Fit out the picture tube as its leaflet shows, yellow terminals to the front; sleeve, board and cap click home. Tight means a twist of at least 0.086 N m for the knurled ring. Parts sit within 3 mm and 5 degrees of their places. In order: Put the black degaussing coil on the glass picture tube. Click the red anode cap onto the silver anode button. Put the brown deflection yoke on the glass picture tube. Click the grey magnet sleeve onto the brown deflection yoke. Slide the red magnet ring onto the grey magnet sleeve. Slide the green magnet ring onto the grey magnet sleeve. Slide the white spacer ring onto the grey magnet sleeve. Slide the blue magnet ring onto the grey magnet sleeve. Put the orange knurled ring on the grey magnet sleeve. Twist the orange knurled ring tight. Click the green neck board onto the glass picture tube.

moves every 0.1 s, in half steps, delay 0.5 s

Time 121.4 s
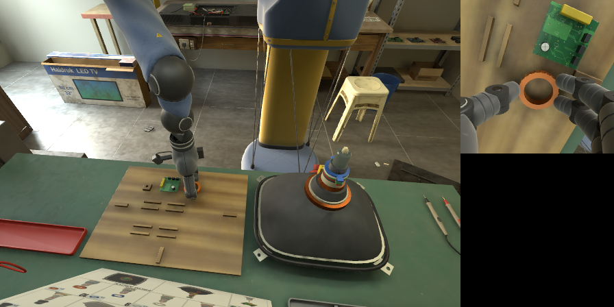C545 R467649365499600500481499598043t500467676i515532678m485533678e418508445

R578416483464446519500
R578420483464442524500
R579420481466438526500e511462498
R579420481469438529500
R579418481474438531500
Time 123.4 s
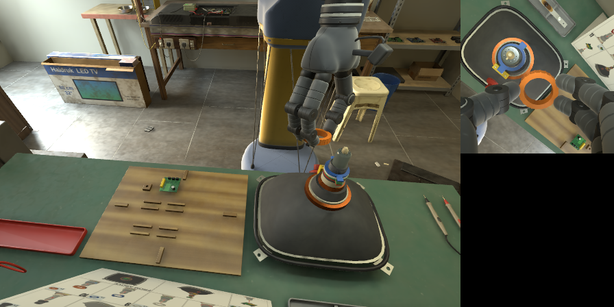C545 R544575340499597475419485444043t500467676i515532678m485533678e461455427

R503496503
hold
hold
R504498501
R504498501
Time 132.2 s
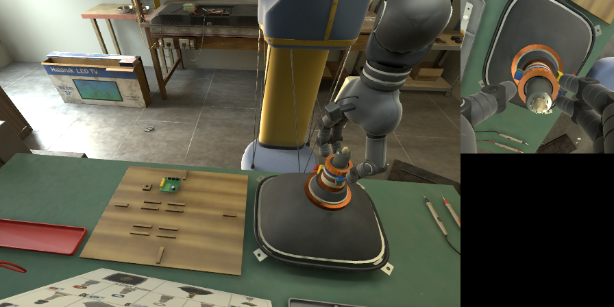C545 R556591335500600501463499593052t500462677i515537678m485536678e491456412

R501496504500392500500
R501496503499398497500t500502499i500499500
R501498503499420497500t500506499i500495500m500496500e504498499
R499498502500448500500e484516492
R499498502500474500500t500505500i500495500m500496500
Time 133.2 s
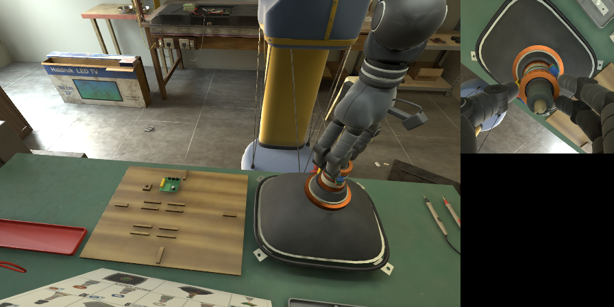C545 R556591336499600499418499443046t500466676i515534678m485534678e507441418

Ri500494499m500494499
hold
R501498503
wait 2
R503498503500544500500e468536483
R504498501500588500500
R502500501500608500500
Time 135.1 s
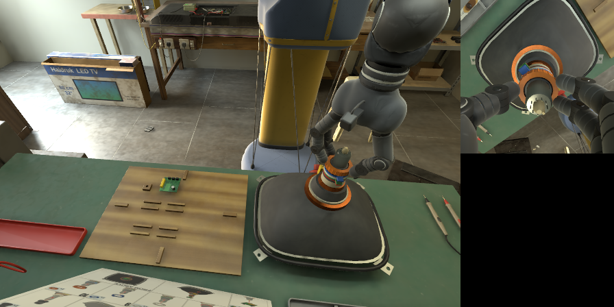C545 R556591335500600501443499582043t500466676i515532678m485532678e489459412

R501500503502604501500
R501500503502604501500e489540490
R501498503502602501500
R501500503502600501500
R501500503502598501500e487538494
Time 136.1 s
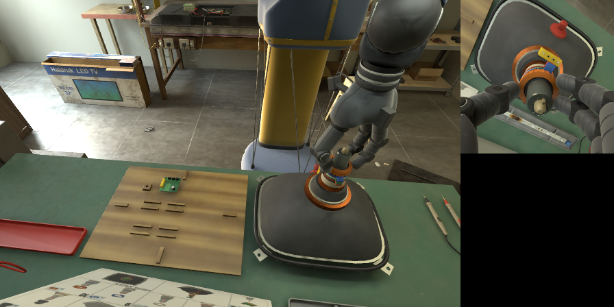C545 R555592335502600501596498527043t500467676i515533678m485532678e477479408

R503500503502598501500
R503500503502598501500e499522496
R504498501500598500500m500495499
R503498503499596502500t500503500i500498500m500498500e503508497
R501500503500594500500t500499500i500501500m500501500e507494498
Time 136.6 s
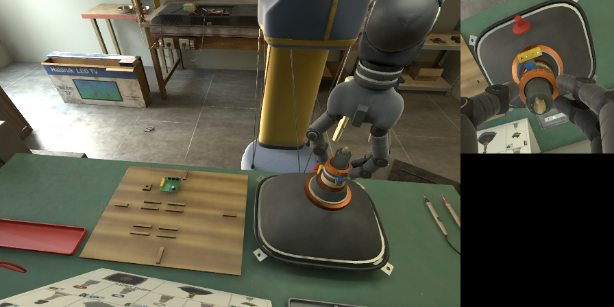C545 R555592336501600499581498441043t500467676i515533678m485532678e473486407

R502498501500574500500t500498500i500502500m500502500
R501500503500532500500t500497500i500503500m500503500e499520496
R501500503500482500500i500503500m500503500
R502498501500440500500
R504494501498414499500
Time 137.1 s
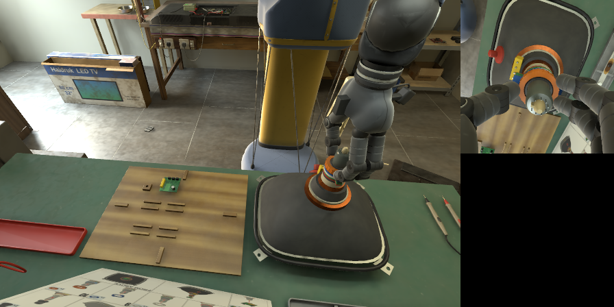C545 R555592336500600499505499400044t500466677i515533678m485532678e473491407

R504494501498404499500e506482502
R501496503500402500500
R502498501500400500500t500499500e513478500
R502498501498400499500
R504496501498400499500
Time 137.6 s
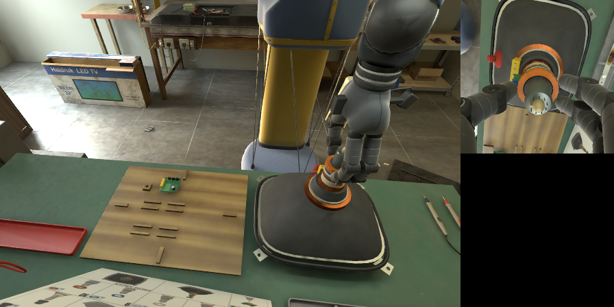C545 R555592336501600499509499400050t500463677i515536678m485536678e472491407

R502496501500400500500e515476501
R503496499500398500500
R504496501498398499500e519472500
R504496501498398499500
R504496501498398499500
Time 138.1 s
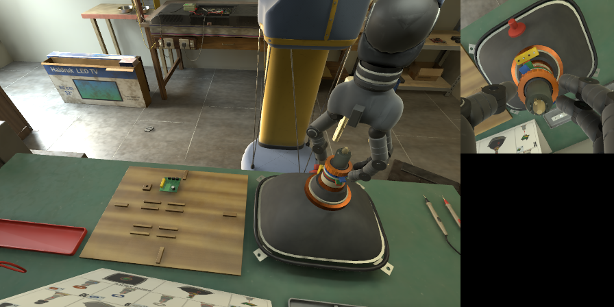C545 R555592336501600500584499446051t500462677i515536678m485536678e474485408

R503498503500400500500e525470502
R504496501500400500500
R504496501500398500500
R506496502498398499500e525470502
R503498503498396499500
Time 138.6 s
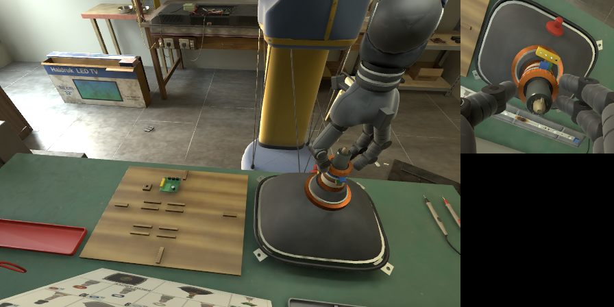C545 R555592335501600501594499535052t500462677i515537678m485536678e478477408

R503496503498394499500
R503496503500394500500e530466506
R503494503500394500500
R503496503498394499500e533462509
R503498503499394497500
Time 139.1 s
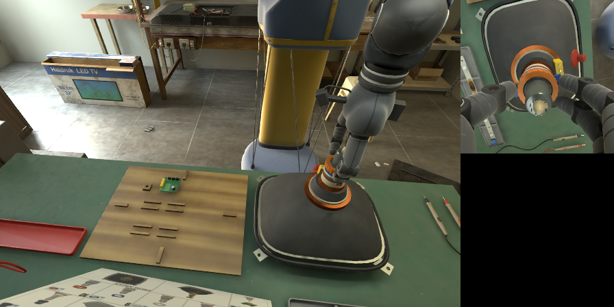C545 R556592335500600501527499596052t500462677i515537678m485536678e484468410

R502496505499394497500
R501496503498392499500
R501496503498392499500e541464510
R502498505500390500500
R502496505500388500500
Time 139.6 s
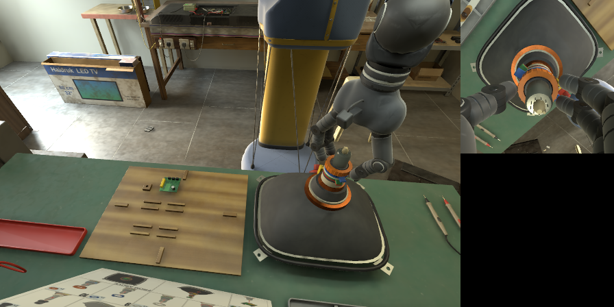C545 R556592335499600501436499576052t500462677i515537678m485536678e491457412

R501496503498402499500t500505500i500494500m500495500
R499496502498434499500e503498499
R499496502500466500500t500505500i500499500m500495500e486516493
R501498503501486498500t500501500i500498499m500499500
Rt500504499i500496499m500498500
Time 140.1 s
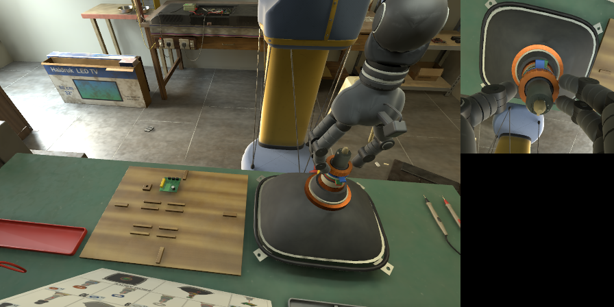C545 R556592336499600500401499487052t500462677i515537678m485536678e501446416

Rt500507498i500493498m500496499
Rt500508498m500495499
Ri500493498
R502496501499502502500t500508498i500492498m500494498
R504498501499536502500e479528486
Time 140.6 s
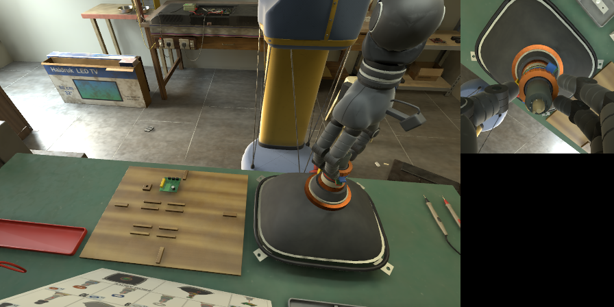C545 R555592336500600499416499446046t500465677i515534678m485533678e502444417

R504498501500578500500m500494499
R502498501500602500500
R502498501502608501500
R504498501501608503500
R504498501501606503500
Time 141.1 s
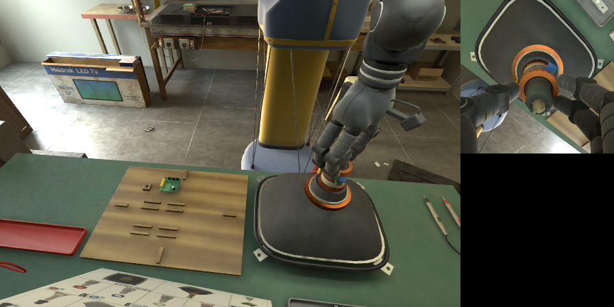C545 R555592336499600499414498449044t500466676i515533678m485532678e502444417

R502498501499606502500e478544484
R502498501500608500500
R502498501502608501500
R500498500502606501500e484544486
R499498502501604503500
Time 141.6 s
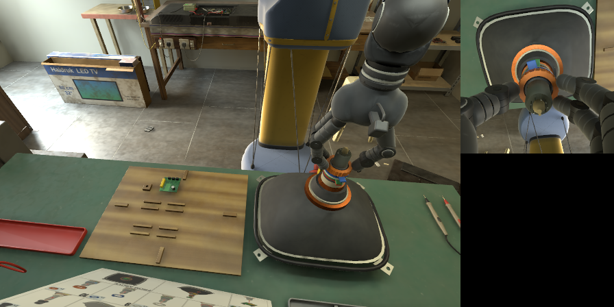C545 R556592336499600500408499538043t500466676i515533678m485532678e492455413

R501496503501604503500
R501498503501604503500
R499498502502602501500e486540491
R501498503502602501500
R501498503502602501500i500494499
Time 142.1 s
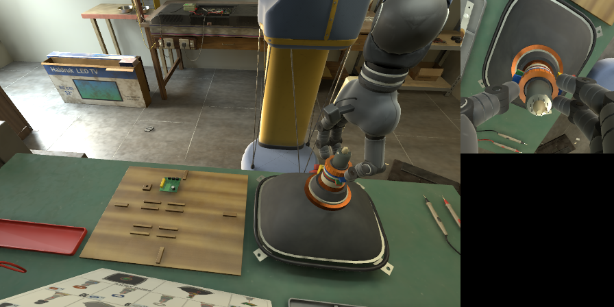C545 R556592335500600501480499598043t500466676i515533678m485531678e485465410

R501498504502602501500e486536493
R501498504501602503500
R501498504501602503500
R501498504500600500500
R501498504500600500500e489532496
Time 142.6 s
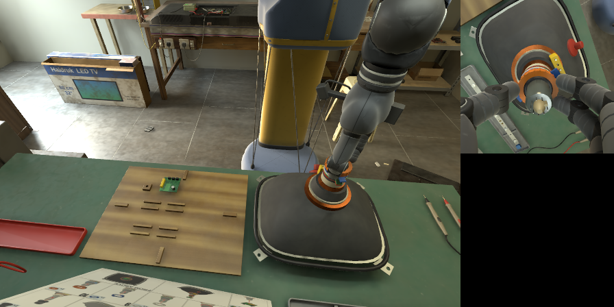C545 R555592335501600501568499574043t500466676i515533678m485531678e479475409

R501498504500600500500
R503498503502598501500
R503498503502598501500e498528495
R503498503502598501500
R503498503499594502500
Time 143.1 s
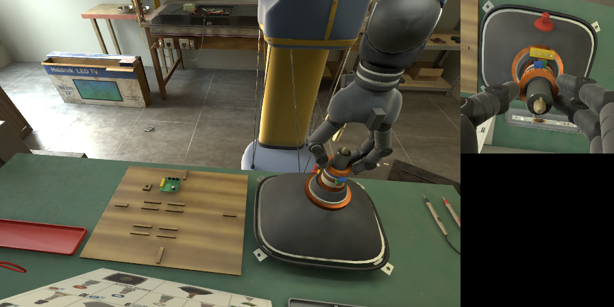C545 R555592335502600500599498490043t500467676i515533678m485532678e475484408

R503500503499590502500e503508497
R503498503500590500500t500504499i500496499m500497499
R503498503500588500500t500501500i500500501m500500501e504514495
R504500501500578500500t500499500i500502500m500502500e505502498
R504498501500540500500t500497500i500503500m500503500e511480499
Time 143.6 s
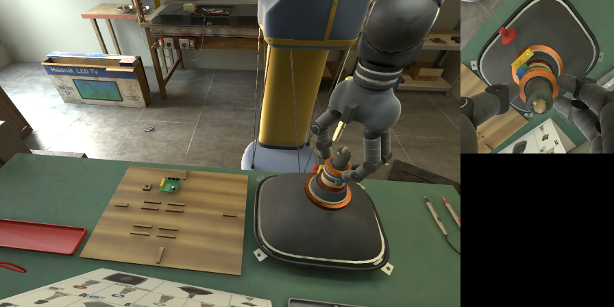C545 R555592336501600499554499416043t500467676i515533678m485532678e473490407

R502498501500494500500t500497500i500503500m500503500e507494498
R501496503500446500500i500502500e503500499
R501498503500416500500m500502500
R502496501498402499500e506480502
R504496501498400499500
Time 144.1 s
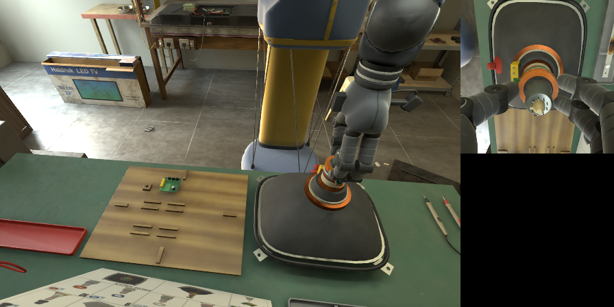C545 R555592336500600499482499402046t500465676i515535678m485533678e472492407

R502496501500402500500
R501498503500402500500e510480501
R500498500500402500500
R502494501498402499500e514472503
R504496501498400499500
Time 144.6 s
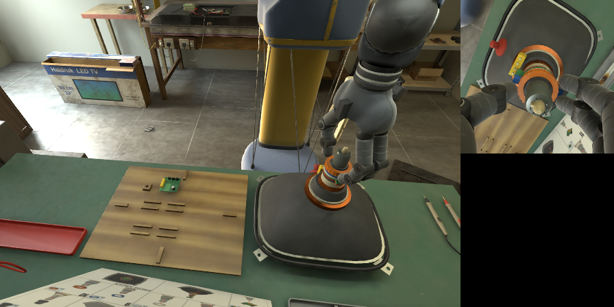C545 R555592336501600499541499409051t500463676i515537678m485536678e473488407

R504496501500398500500
R504498501500398500500e521472501
R504498501500398500500
R504496501498398499500
R504496501499396497500e522470503
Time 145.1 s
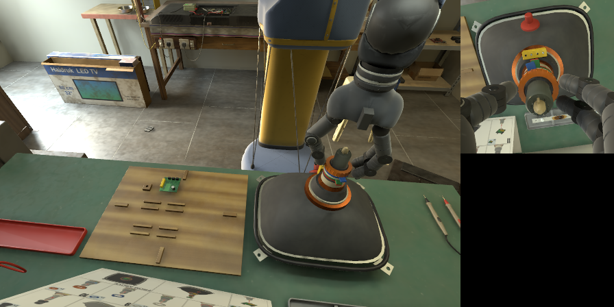C545 R555592335501600500597499476052t500463676i515537678m485536678e476480408

R504496501498396499500
R505496504500398500500
R503496503500398500500e530466504
R504496501498394499500
R504496501498392499500
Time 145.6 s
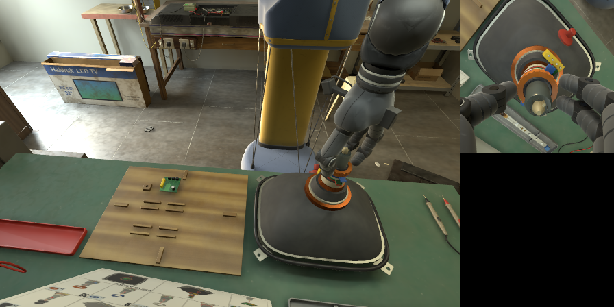C545 R555592335501600501577499564052t500463676i515537678m485536678e480472409

R503496503498392499500
R503496503498392499500e533464507
R502496505500392500500
R503496503500396500500t500503500i500496500m500496500
R503496503499422497500t500505500i500494500m500494500e514488503
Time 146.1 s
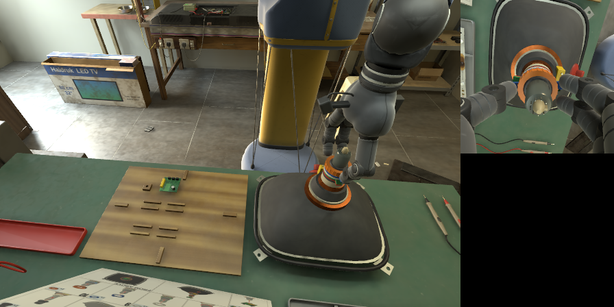C545 R556592335499600501491499600052t500462676i515537678m485536678e488462411

R501498503499454497500e492510497
R501498503500480500500t500505500i500499500m500494500
R501498503500494500500t500502499i500498499m500498499
Rt500505499i500495499m500496499
Rt500508498i500493498m500494498
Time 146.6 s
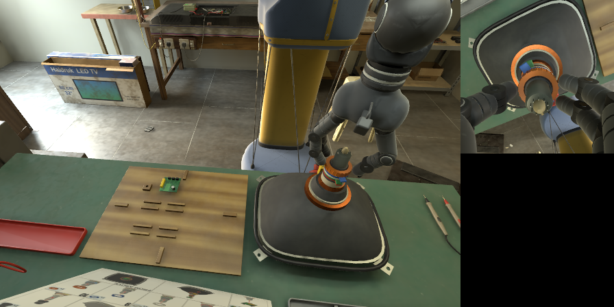C545 R556592335498600501413498550049t500464676i515535678m485535678e496451413

R502498501500506500500e493518491
R504498501500538500500t500508498i500493498m500493498e459562479
R502498501499576502500e442588473
R500498500501596503500
R502498501502600501500i500493499
